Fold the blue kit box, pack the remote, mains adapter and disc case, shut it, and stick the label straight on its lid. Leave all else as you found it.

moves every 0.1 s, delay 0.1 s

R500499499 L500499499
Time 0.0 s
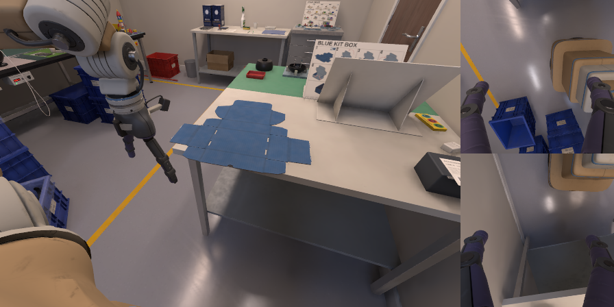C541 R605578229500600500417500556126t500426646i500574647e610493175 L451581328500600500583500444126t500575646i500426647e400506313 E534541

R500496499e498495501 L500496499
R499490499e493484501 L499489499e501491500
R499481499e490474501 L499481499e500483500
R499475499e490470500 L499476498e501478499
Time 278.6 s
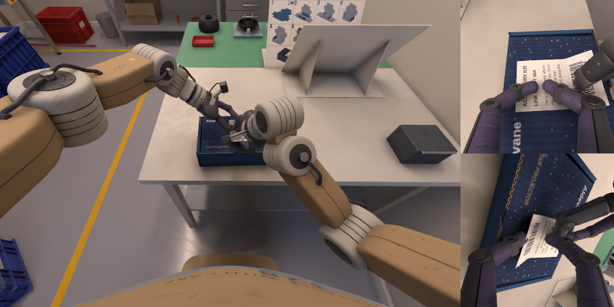C555 R506610338478584550467446577024t500478646i500518646e556597267 L505613355574568502503500400002t500513642i500494641e438549299 E500554

R499495484t500486499i500509500 Lt500511505
R500496488t500490499 Lt500506503
R500497494499500500500t500493500
Rt500497500 L499505498t500497500
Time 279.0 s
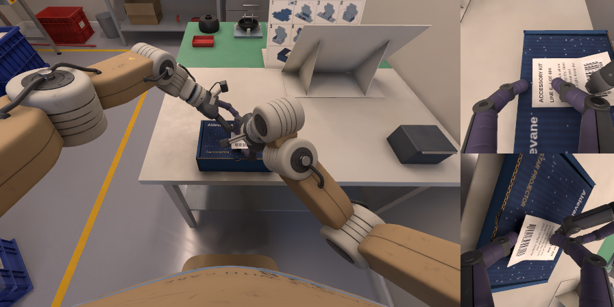C555 R506609334478584549466446577044t500466645i500527646e558598267 L505613355574567502503499400031t500527648i500480647e438548300 E500554

Rt500501501 Lt500496500
Rt500507501 Lt500495499
Rt500507501 Lt500495499
Rt500505500 L500499499500500500500t500494499
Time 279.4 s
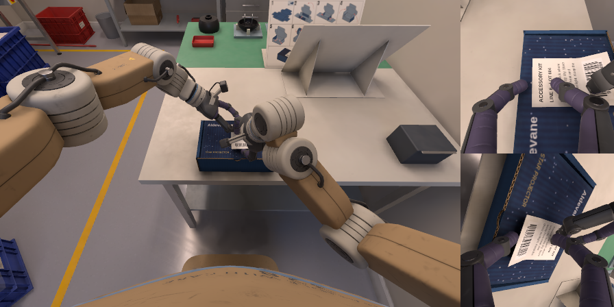C555 R506609334478585548466447578041t500470646i500527646e557598268 L505613355574567502503499400030t500526647i500479647e438549300 E500554

Lt500494499
Rt500501500 Lt500495499
Lt500500499
L500498496t500501500i500498501
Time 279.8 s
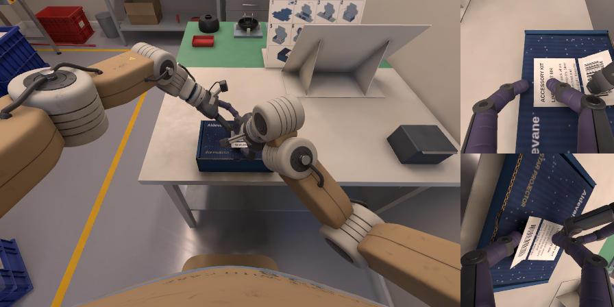C555 R506609334478585548466447578039t500472646i500527646e557598267 L505613355574567501503499400023t500520646i500481646e438548300 E500554

R500498496 L500500496t500502500
R500497492 L499503495501500501500
R500494486t500499500i500501500 L498504494501500502500
R500489479
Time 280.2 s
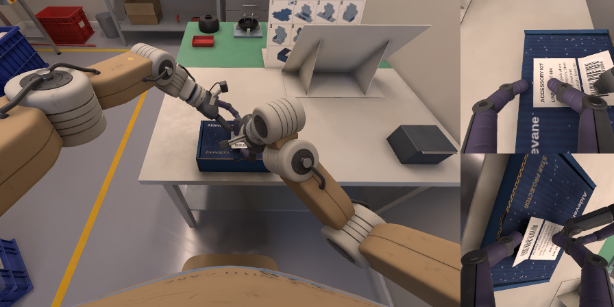C555 R506607330479585549466447578039t500472646i500527646e559598267 L505613355574568503503501400027t500522646i500479646e436549300 E500554

R509486481503499500500 L498501496i500499500
R528485491507497501500 L498494496499499501500
R542485499511495501500 L501491490
R548485502513495501500 L507492479
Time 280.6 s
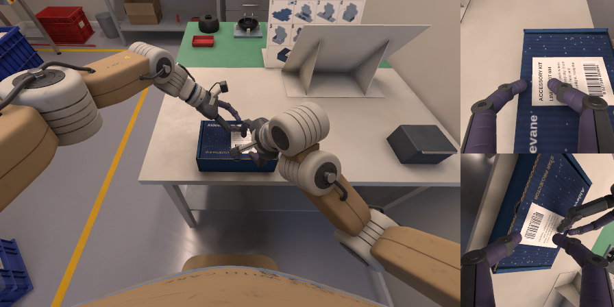C555 R516602327475579555464439571040t500471646i500528646e568601263 L505611354573568503504500400027t500522646i500478646e432548300 E500554

R547485502513496502500 L508500475i500501500
R547485503513496502500 L505507482
R548485504514496501500e491511471 L502510491
R548485504514497500500e481506480
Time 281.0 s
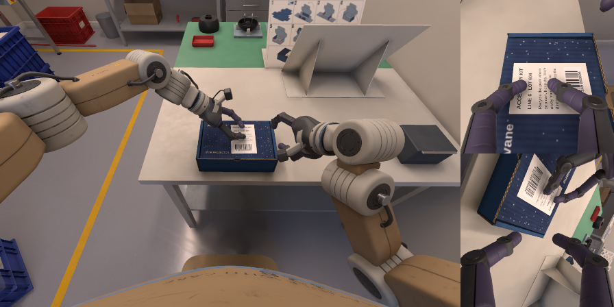C555 R535595329468567567462426555040t500471646i500528646e569607250 L507613348573568503504501400026t500522646i500479646e426553300 E500554

R541489503511498499500 L500501497
R522495502506500499500 L500494497
R506499501 L500490492i500500501
L500491483
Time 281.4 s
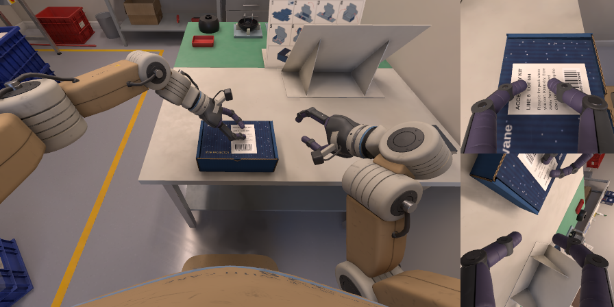C555 R546593330467560573461421547040t500471646i500528646e563607247 L507611346573568503504500400026t500522646i500479647e424552299 E500554

R500499499500500499500 L500500479
L500508485
L500510494
R500499499
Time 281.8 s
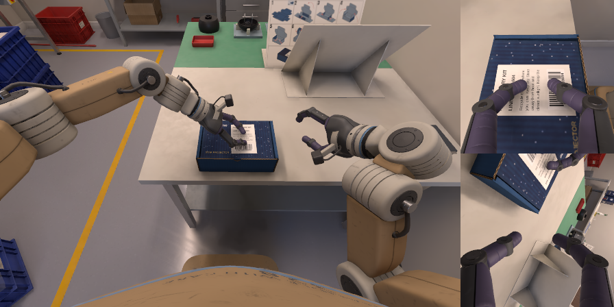C555 R546593330467560573460421547040t500471646i500528646e564607247 L508613341573568503504501400026t500522646i500479646e420556298 E500554

L499498498
L499486498
L492474498
L477469496
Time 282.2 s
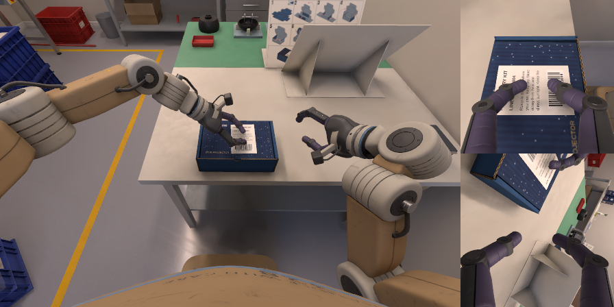C555 R546593330467560573460421547040t500471646i500528646e564607247 L506608341573568503504500400026t500522646i500479647e418554298 E500554

L463469494e465482496
L458469494e464482494
L458469494
L458468494
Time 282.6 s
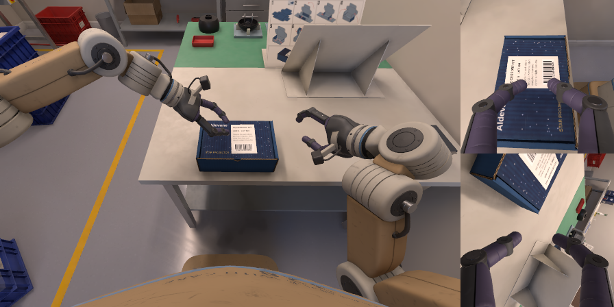C555 R546593330467560573460421547040t500471646i500528646e564607247 L490596339573568504504501400026t500522646i500479647e403548296 E500554

L459468494500501500500
L458469494
L466474495
L483485497
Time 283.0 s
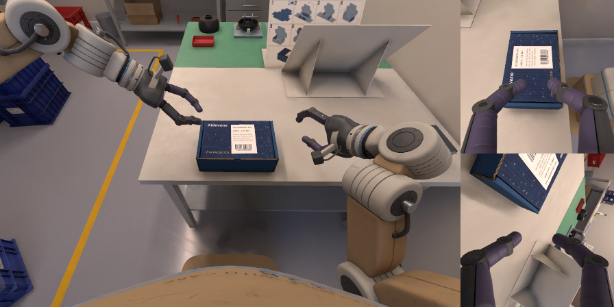C555 R546593330467560573460421547040t500471646i500528646e564607247 L474584337573568504504501400026t500522646i500479647e391542291 E500554

hold
L501499499
hold
hold
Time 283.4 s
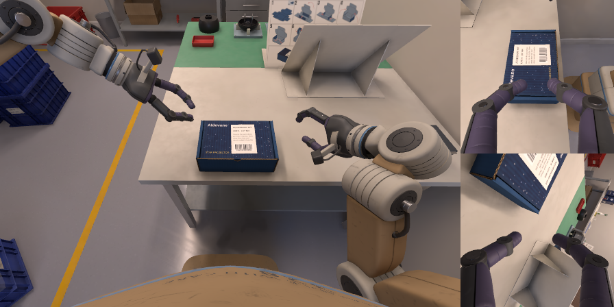C555 R546593330467560573460421547040t500471646i500528646e564607247 L473583337573568503503500400026t500522646i500479647e391541290 E500554

hold
R501499498 L501498499
R502499498
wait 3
L520508499
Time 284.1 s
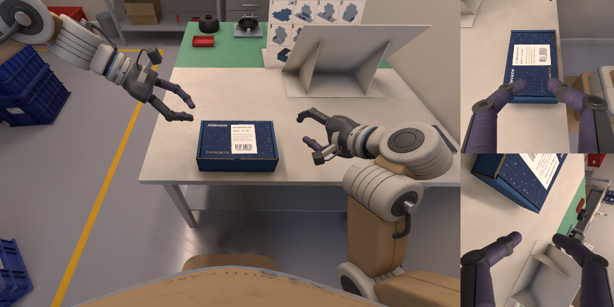C555 R546593330467560573460421547040t500471646i500528646e564607247 L473583337573568503503500400026t500522646i500479647e391541291 E500554

L538518500500501500500
L548523499500502500500
L547522498e532511513
L546524497500501500500e534512511
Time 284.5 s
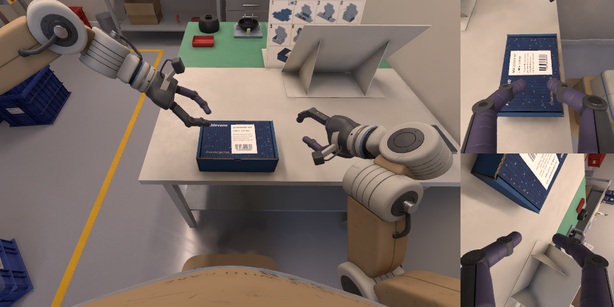C555 R546593330467560573460421547040t500471646i500528646e564607247 L488591337573568501501500400026t500522646i500479647e402546296 E500554

L544525497500501499500e535514509
L539531498501501499500e534517507
L533535499501501500500e531516503
L519531499
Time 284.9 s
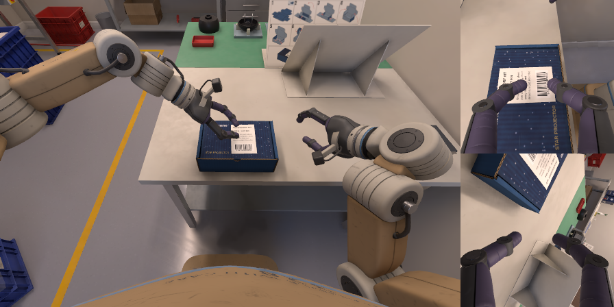C555 R546593330467560573460421547040t500471646i500528646e564608247 L505603337573568499499500400026t500522646i500479647e416552299 E500554

L506522499
L500517498
L499514498
L499508499
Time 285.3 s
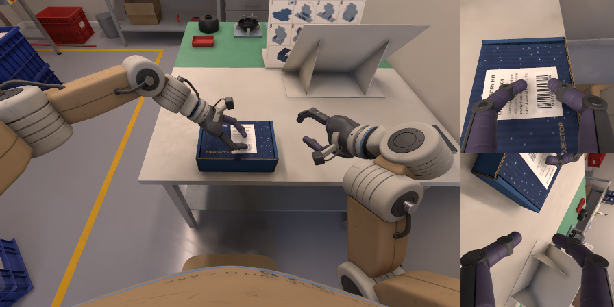C555 R546593330467560573460421547040t500471646i500528646e564607247 L508613336573568499499500400026t500522646i500479647e419556298 E500554

L499502499
L499497498
L499489498
L498477499
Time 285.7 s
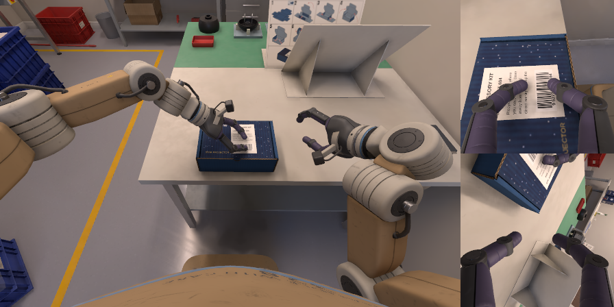C555 R546593330467560573460421547040t500471646i500528646e564607247 L508612336573568499499500400026t500522646i500479647e418555298 E500554

L493468499
L480470499
L467472499
L459475499
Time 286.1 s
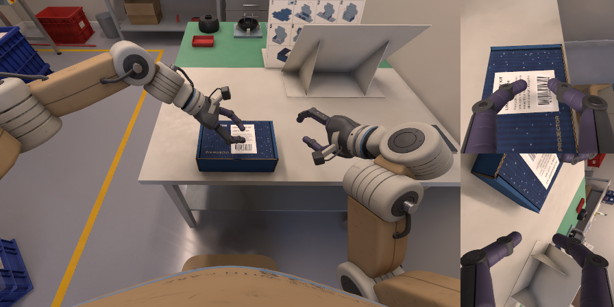C555 R546593330467560573460421547040t500471646i500528646e564607247 L502601337573568500499500400026t500522646i500479647e410550298 E500554

L458475499
L458475499
L458475499e473481491
L460475499
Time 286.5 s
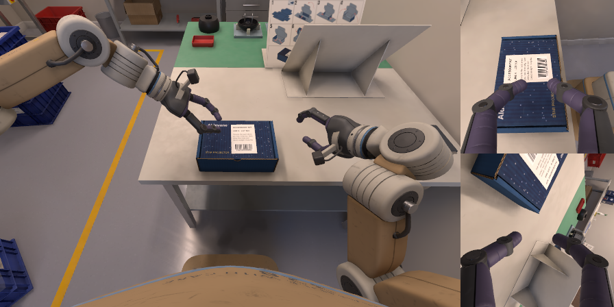C555 R546593330467560573460421547040t500471646i500528646e564607247 L485591337573568500499501400026t500522646i500479647e398544294 E500554

L461476499
L476485499
hold
hold
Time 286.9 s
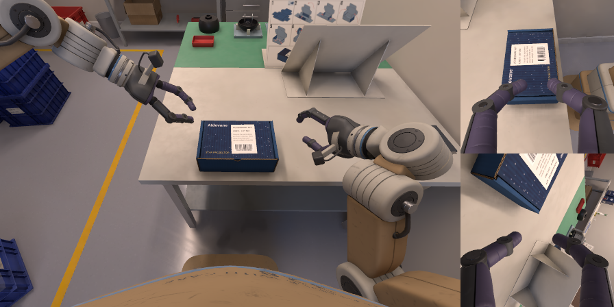C555 R546593330467560573460421547040t500471646i500528646e564607247 L472584337573568500499500400026t500522646i500479647e392540291 E500554

hold
hold
hold
hold
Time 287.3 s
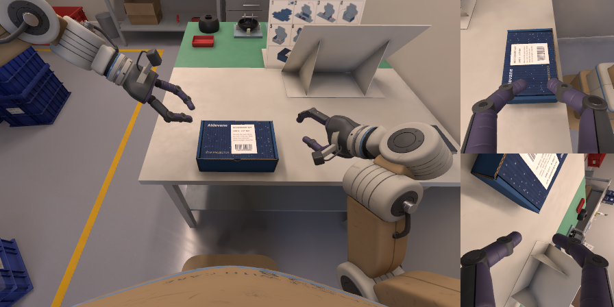C555 R546593330467560573460421547040t500471646i500528646e564607247 L472584337573568499499500400026t500522646i500479647e392540291 E500554

hold
hold
hold
hold
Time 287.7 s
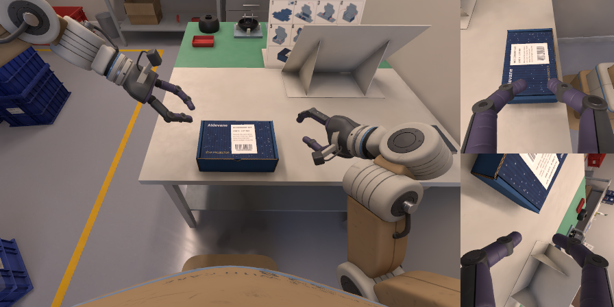C555 R546593330467560573460421547040t500471646i500528646e564607247 L472584337573568499499500400026t500522646i500479647e392540291 E500554

hold
hold
hold
hold
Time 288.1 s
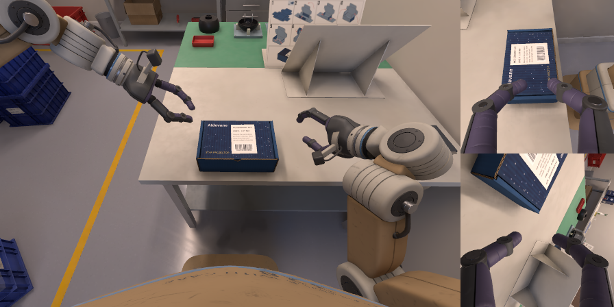C555 R546593330467560573460421547040t500471646i500528646e564607247 L472584337573568499499500400026t500522646i500479647e392540291 E500554

done
